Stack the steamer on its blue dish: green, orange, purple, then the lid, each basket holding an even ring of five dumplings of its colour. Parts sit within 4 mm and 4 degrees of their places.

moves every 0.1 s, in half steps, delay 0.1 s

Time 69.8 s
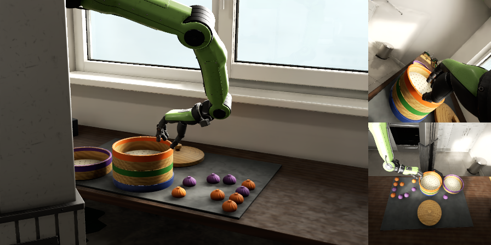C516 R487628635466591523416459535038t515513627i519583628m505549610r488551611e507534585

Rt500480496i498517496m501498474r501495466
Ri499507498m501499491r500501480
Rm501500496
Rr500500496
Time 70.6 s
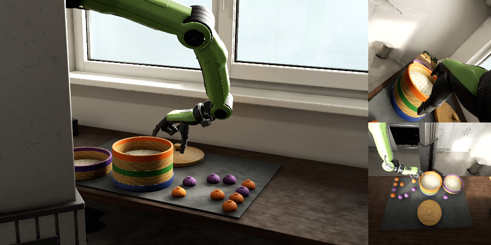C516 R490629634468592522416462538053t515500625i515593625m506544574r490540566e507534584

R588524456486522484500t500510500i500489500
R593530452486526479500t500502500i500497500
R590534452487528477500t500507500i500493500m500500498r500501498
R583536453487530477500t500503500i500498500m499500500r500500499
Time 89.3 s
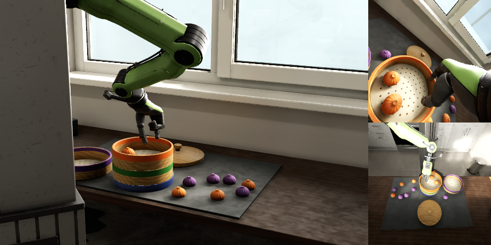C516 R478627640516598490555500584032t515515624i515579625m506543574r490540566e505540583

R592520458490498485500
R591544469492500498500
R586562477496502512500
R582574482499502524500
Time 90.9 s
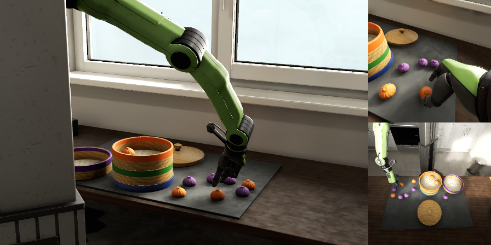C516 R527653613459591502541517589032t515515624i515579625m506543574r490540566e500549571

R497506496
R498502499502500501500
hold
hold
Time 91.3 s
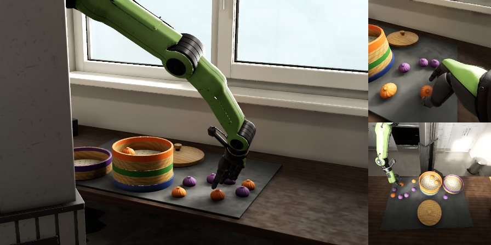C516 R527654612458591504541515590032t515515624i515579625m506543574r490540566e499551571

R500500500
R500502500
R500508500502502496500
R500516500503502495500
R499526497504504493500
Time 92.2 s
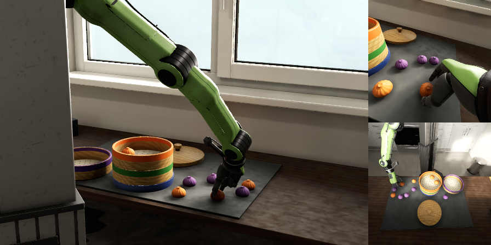C516 R527661612463593508545510589032t515515624i515579625m506543574r490540566e494558571

Rt500504500i500496500m500500499r500500499
R500502500t500501500i500498500m499500500r499500500
Rt500502500i500497500
Rt501505499i501494499m500500497r500500498
Rr501500497
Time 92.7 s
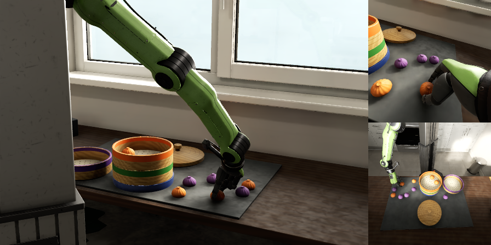C516 R527662612464593509546509589023t515520624i515573625m506543574r489540566e493560572

Rt500506499i500494499m501500497
Rm500500497r500500497
R502490501497500501500m500500497r500500497
R506474505492500503500m500500497
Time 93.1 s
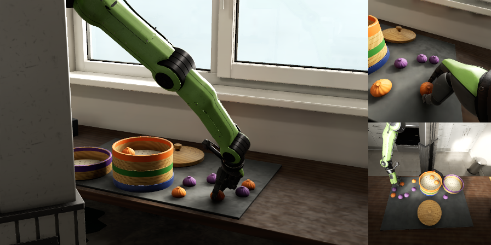C516 R527662612464593509546509588021t515521624i515571625m506543569r490540562e494559571

R505462521483506502500t501506499m500501498r500501498
R494460542476514499500
R479464561475522491500
R465468572481530485500
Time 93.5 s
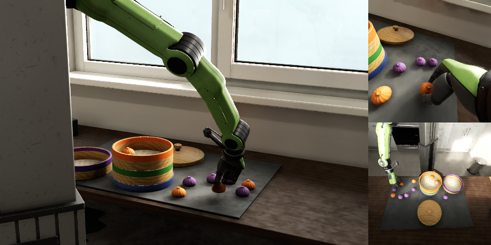C516 R527655618465594499551520583021t515522624i515571625m506544567r490541560e504543573

R455472573488532480500
R451468567494532477500
R449460559501532476500i501494499m500500499r500501499
R447452554507532474500
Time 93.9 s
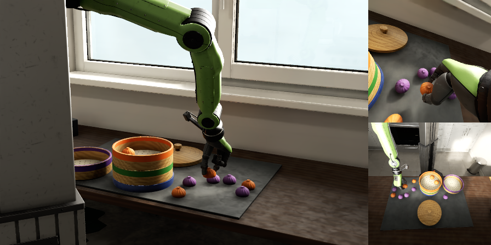C516 R518649632478598499571517568020t515523624i515571625m506544567r490541559e508532582

R443442549510530472500
R443434545514528473500
R435430538518526478500
R426428534520526483500
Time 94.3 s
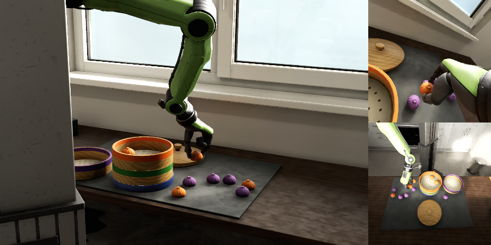C516 R507636642497600509586498552020t515523624i515570625m506544566r490542559e509528590

R414438527522526493500
R401458521520524508500
R398482526517520523500
R404504540518516530500
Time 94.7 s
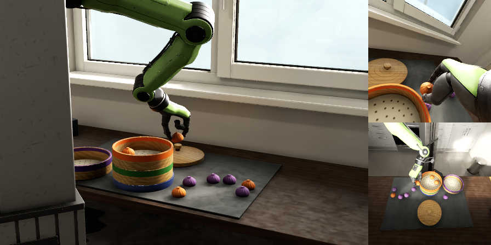C516 R492626647502598522592490537020t515523624i515570625m506544566r490542559e507534588

R418524554516510533500
R430542560515506532500
R449552550510502528500
R471556530504500518500t499505499
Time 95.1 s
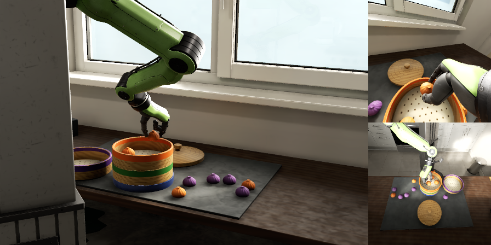C516 R472631659481592534596509528020t515523624i515570625m506544566r490542559e495557580

R489552512501498512500
R498542504499498506500
R500528500500498504500
R500516500
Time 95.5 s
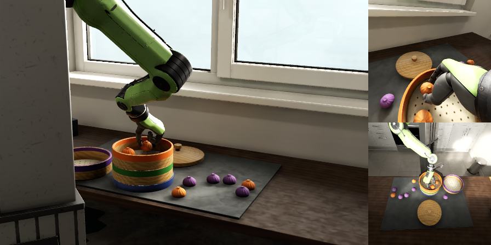C516 R469641662474590534594516529020t514523624i515570625m506544566r490542559e490564579

R500508500t500502500i500497500
Rt501500500i500500501
R500500500500500500500t500498500i500502500
Rt500497500i500503500
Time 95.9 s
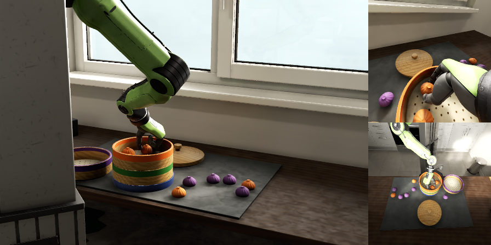C516 R469643662473590534594517529020t514522624i515571626m506544566r490542559e489564578

Rt500496500i500504499
hold
Rt500497500i500503500m500500503r500499502
Rt501498500m500499505r500499505
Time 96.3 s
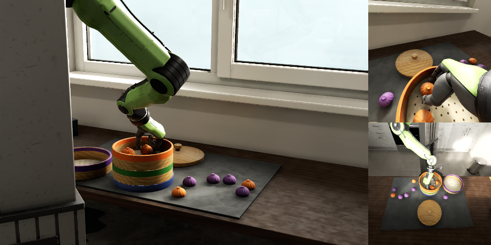C516 R469643662473590534594517529027t514518624i515575625m506544566r490542559e489564578

Ri500502500m500500506r500499505
Ri500501500m500500505r500499505
hold
Rm500500502
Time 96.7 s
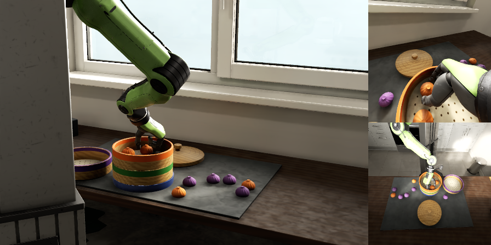C516 R469643662473590534594517529029t515517624i515577625m506544573r490540565e490564578

hold
hold
R499482497501500498500
R502462492501498494500t500497500i500502500
R513448466495496488500
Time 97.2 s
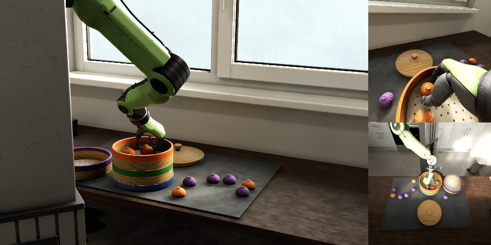C516 R469640662474590535594516530029t515517624i515577625m506544574r490540566e492561579

R522446437490494484500
R528452413483492480500
R529464402480492478500
R531476397475490478500
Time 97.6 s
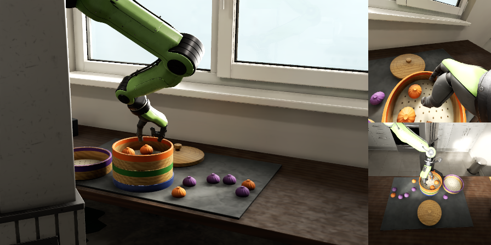C516 R474630648484595526594507533032t515514624i515579625m506544574r490540566e503545579

R535486399474490480500
R542506402473490483500
R550532413472492485500
R555562434473494491500
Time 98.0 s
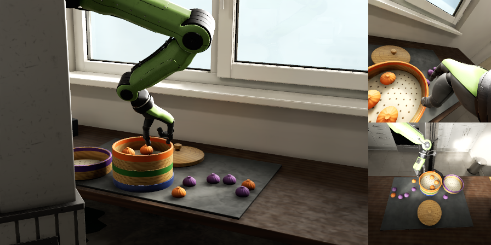C516 R483629627496600508592501539033t515514624i515579625m506544574r490540566e507535578

R554582456479496496500
R545586474485496499500
R536578483487498500500
R523562490489498499500
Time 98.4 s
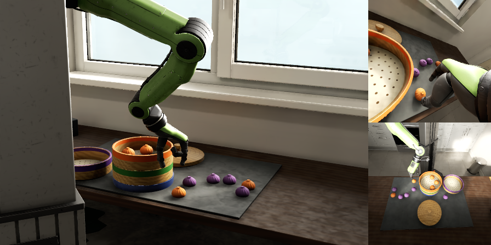C516 R494645618499600494591504542033t515514624i515579625m506544574r490540566e501546567

R513544496493498501500
R505526498496498500500
R503514499
hold
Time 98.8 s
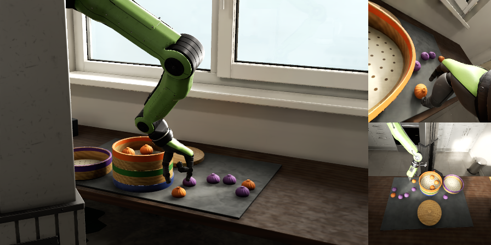C516 R496653617499599489590506543033t515514624i515579625m506544574r490540566e498551565

hold
hold
R500508500499500502500
R500518500
R499526502
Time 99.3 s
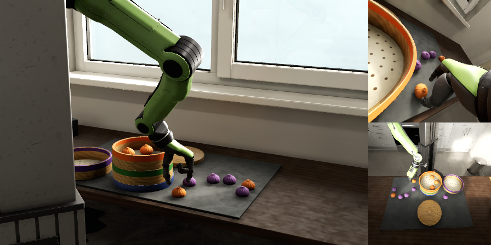C516 R496655617499599488590506543033t515514624i515579625m506544574r490540566e497553565

R501530503499500502500
R502528501497500501500
R500520500499500502500t500505500i500496500
R500510500t500512500i500488500
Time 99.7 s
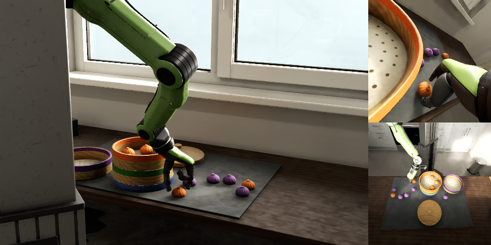C516 R496661617497599487590508542032t515514624i515579625m506544574r490540566e493557564

R500506500500500500500t501505500i501496500m500500499
Rt500501500i500498500m500500501
Rt500501500i500497499m499500500
Rt500505500i500493499m500500498r500500498
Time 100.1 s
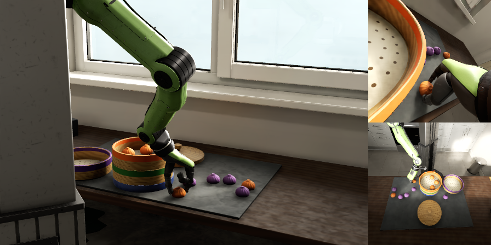C516 R496662617497599487590509542024t515520624i515573625m506544574r490540566e493558564

Rm500500497r500500497
R500496500m500500497
R498480499501498498500t501505499i501494499m500500497r500500497
R497458501502498496500t501506499m500500497r500500497
R490430506502494492500m500500497
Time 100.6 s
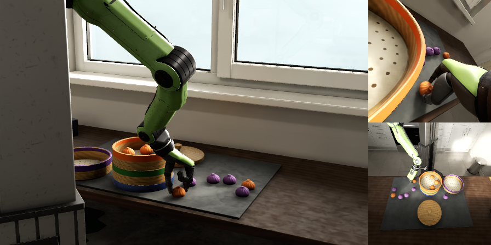C516 R496659617498599487590508543021t515521624i515571625m506544570r490540562e495555565

R482406509503490490500
R468392513501484489500m500500498r500501499
R458392516499482488500
R447402529501480489500
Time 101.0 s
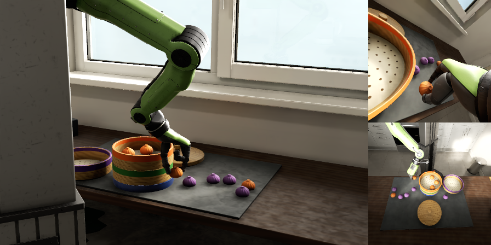C516 R492640619505599489586501550021t515522624i515570625m506544567r490541560e505540572

R438416544504478493500
R431444563506478501500
R432474575505478507500
R449518559499480511500
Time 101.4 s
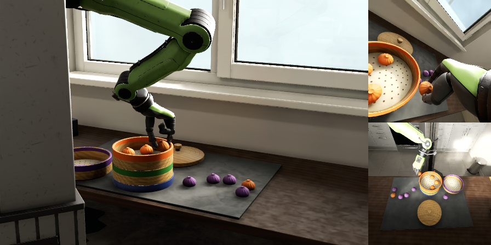C516 R481626628510599492579497561020t515522624i515570625m506544567r490541559e507537580

R469554538493480510500
R487568516491486509500
R495562504492492507500
R500548500495498506500
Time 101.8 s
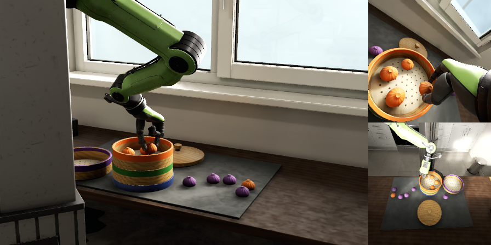C516 R473635636504599489570505571020t515522624i515570625m506544567r490541559e498553573

R500536500
R500522500499500502500
R500512500499500502500t500504500i500496500
Rt500501500i500499500
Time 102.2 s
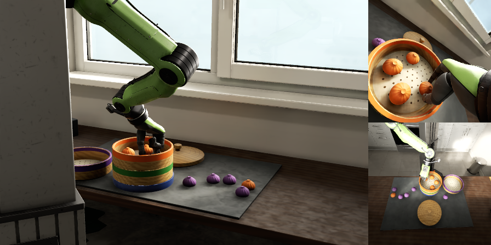C516 R473642636502599487569508572020t515522624i515570625m506544567r490541559e495557571

Rt500499500i500501500
Rt500498500i500502500
Rt500496500i500503500
Rt500496500i500504500
Rm500500501r500500501
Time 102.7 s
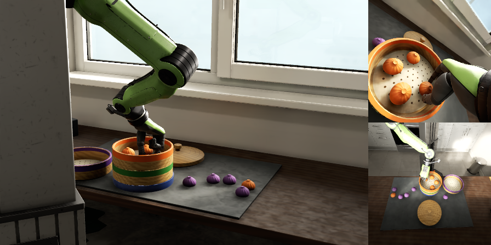C516 R473642636501599487569509572024t515519624i515573625m506544567r490541559e495557571

Rt500498500i500503500m500500504r500499503
Ri500502500m500500506r500499505
Rt500499500i500502500m500500505
Rm500500503r500500503
